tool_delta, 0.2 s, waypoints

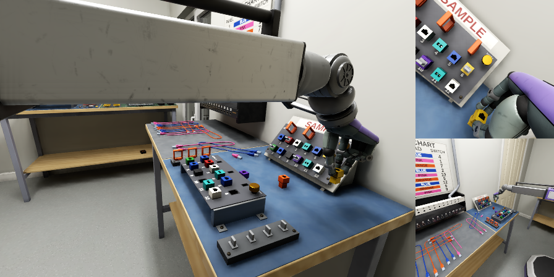R 300 191 408, 3 100 0, 92 -3 40, 16, tips 15 30 122, 24 61 122, 6 61 123, -8 30 72, -16 31 63. Base. Camera 285, 0 29 96, 100 -2 0

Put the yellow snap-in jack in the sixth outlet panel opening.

R519446475496496501485t502518494i499493498m500491496r500499496l500499497 B500500500
